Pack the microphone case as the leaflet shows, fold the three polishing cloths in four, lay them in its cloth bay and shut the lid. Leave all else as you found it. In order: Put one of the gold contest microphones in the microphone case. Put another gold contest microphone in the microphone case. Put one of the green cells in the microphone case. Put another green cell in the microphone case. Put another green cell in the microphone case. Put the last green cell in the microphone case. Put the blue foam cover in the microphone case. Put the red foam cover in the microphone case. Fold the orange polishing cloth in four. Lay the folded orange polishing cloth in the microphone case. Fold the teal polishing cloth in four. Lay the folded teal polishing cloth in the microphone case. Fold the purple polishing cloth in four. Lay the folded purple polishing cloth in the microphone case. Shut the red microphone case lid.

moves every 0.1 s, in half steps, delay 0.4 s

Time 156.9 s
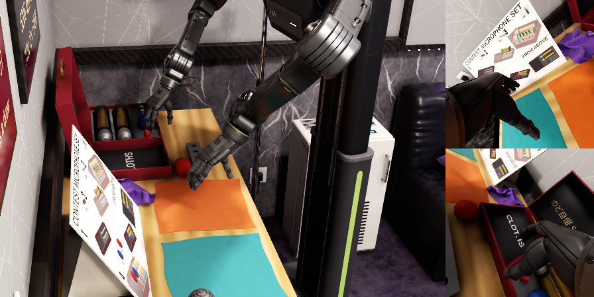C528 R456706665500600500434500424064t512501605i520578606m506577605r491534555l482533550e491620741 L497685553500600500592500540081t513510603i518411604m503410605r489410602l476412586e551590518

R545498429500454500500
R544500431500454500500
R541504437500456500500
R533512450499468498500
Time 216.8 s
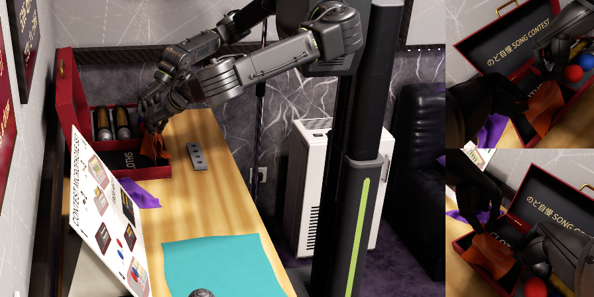C528 R448698658507596474409495458000t511533604i521541605m504546603r491536547l482535543e510649740 L454698639496597526600504501001t514469605i522457606m506454605r492464547l482465542e502627561

R465534493 L466534490
R464538491 L465538488
R464540491 L466540490
R466540490 L465540488
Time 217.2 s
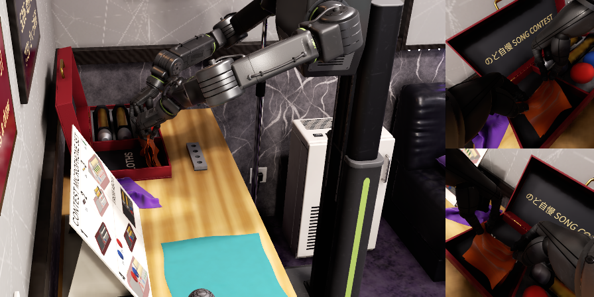C528 R442702657507596474409495458000t511533604i521541605m504546603r491536547l482535543e508651736 L448702637496597526600503501001t514469605i522457606m506454605r492464547l482465542e502628564

R464540491 L467540489
R464540491 L467538489
R464540491 L465538488
R465540493 L466540490
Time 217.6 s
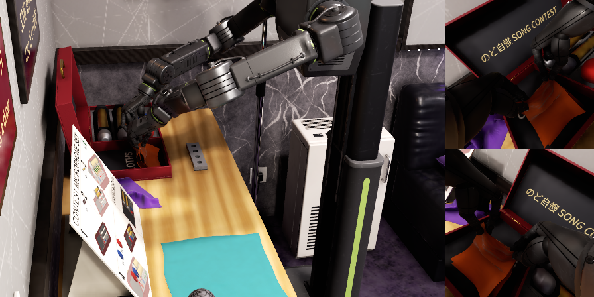C528 R435708656507596474409495458000t511533604i521541605m504546603r491536547l482535543e505653730 L442708636496597526600503501001t514469605i522457606m506454605r492464547l482465542e502631568

R465538493 L466540490
R470532492 L470534489
R474526494 L476526490
R477520495 L480520492
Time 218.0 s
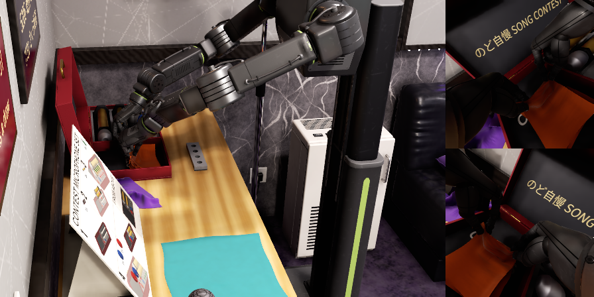C528 R429716654507596474409496458000t511533604i520541605m504546603r491536547l482535543e501655723 L435715634497597526600503501001t514469605i522457606m506454605r492464547l482465542e502635573

R479516495 L483516493
R488510497 L488510494
L495506496
hold
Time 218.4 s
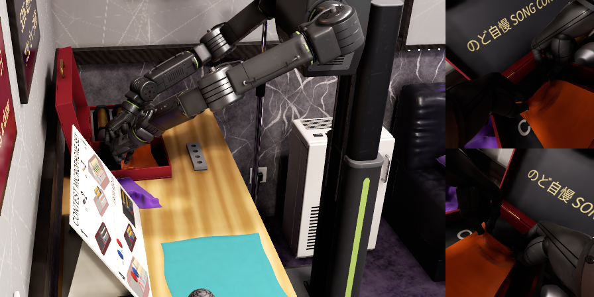C528 R423722653507596474409495458000t511533604i520541605m504546603r491536547l482535543e498655716 L429721633497597526600503501001t514469605i522457606m506454605r492464547l482465542e502639581

R500504500
hold
Rt505528486 Li492517492
R500502500t503519491i497492496m501494496r500500501l500500501 L500500497t501479490i495511495m499508495r500501501l500500501
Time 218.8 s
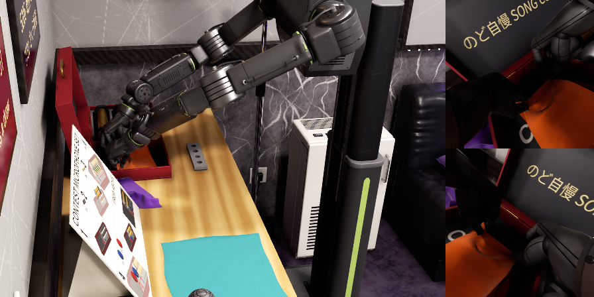C528 R420723652507596474409495459000t512533604i520540605m504547604r491536547l482535543e496655712 L426723632496597526600504501001t514469605i522457606m506454605r492464547l482465542e503640586

R499502498t502502498i499506500m501503499r500499503l500499502 Lt500496497i499496500m499497498r500501502l501501504
R499502498t501489501i500514501m501509501r500498507l501498506 L498498497t499508500i498487500m500489500r500502507l501502505
R498500497t500486501i499515500m501509501r500499504l500499504 Lt499511500i498484500m500488500l500502506e504508502
R498498497t500485501i499514499m501508501 L499496498t498512501i499486499m500490501l500501504
R499496498t500492500i499506499m500503500r500500502l500500501 L500496497t499506500i499495499m500496500r500501502
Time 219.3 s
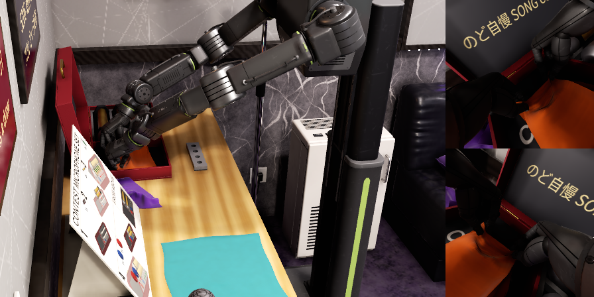C528 R420723652507596474409495459000t512534604i521541605m505548605r491536547l482535543e496655712 L426723632496596526600504501001t514469605i522457606m506454605r492464548l482465543e503640586

R498492497l501499502 L499492498t500501500r500500502e502506503
R495488496i500499500 L496488498m500501500e502506503
R492486496t500501500r500500502 L494486495i500501500e501504502
R493482497t500501500i500501500m500501500 L495482496t500501500i500499500m500499500e499500498
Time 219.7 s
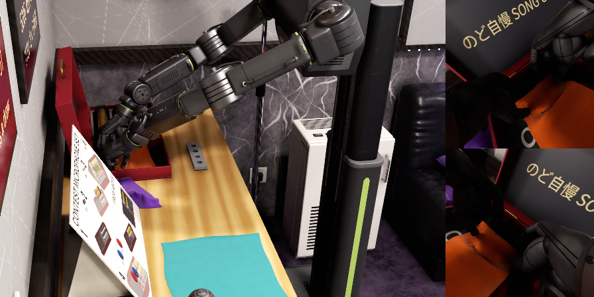C528 R419724652507596475409495459025t513521604i520558605m506558605r491534552l481533548e495655711 L425724632496597526600503501025t513479604i520441605m505442605r492466554l482468549e503641586

R502466499 L503468498
R511448502t500499500i500502500m500503500l500501500e497482534 L513448501t500503500i500498500m500497500
R520434503m500502500 L520434503m500498500
R521434502 L522432504
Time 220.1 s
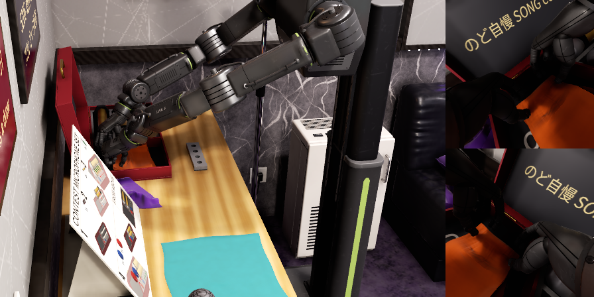C528 R418722652507596474409495459027t513519604i520558605m505558605r491534555l482532550e495654711 L424722632496597526600503501025t513479604i520442605m505442605r492466556l482467550e503641586

R516454501 L517452500
R508476501 L510474500
R504492499 L504492499
hold
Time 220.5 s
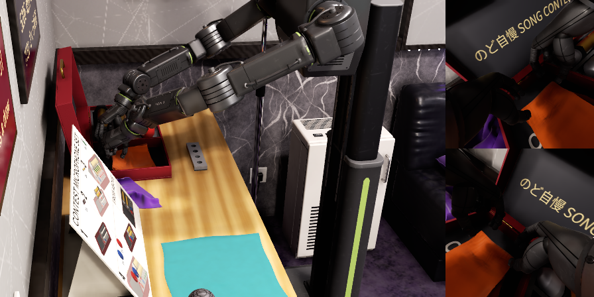C528 R419714652506597475409495459029t513519604i520560605m505561605r491534556l482533550e494652716 L425713632496597526600504501029t513482604i520440605m505439605r492466556l482467550e502638579

hold
hold
hold
R503498498
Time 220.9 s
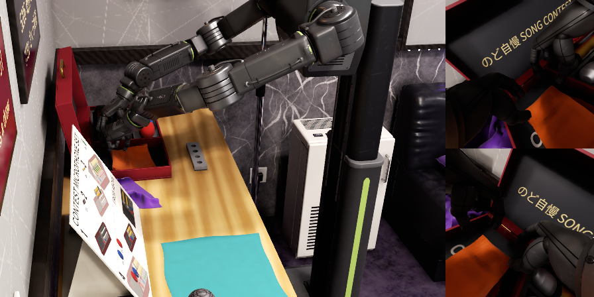C528 R420709652506596475409495459029t513519604i520560605m505561605r491534556l482533550e495650719 L426709632496597526600504501030t513482604i520440605m505439605r492466556l482467550e502635575

L506500498
R503498498
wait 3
R542478497503488500500t500497500i500503500m500502500 L534484483497516500500t500502500i500497500m500498500
R580458495506476498500t500496500m500503500 L567468467493532497500t500503500m500497500
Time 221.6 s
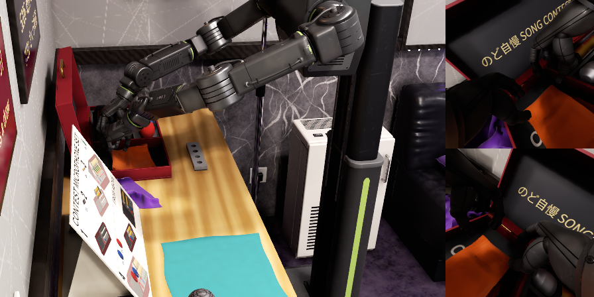C528 R420709652507596474409495459029t513519604i520560605m505561605r491534556l482533550e495650719 L426709632496597526600504501030t513482604i520440605m505439605r492466556l482467550e502635574

R609446494509468499500t500495500i500504500m500504500 L592458454492542496500t500504500i500496500m500496500e515442394
R617446488510466497500t500497500 L599458449492544496500e515436404
R620460478510464500500t500497500i500503500m500503500 L588468445492544496500t500503500i500497500m500498500
R619476467508462501500 L575478439492546499500m500498500
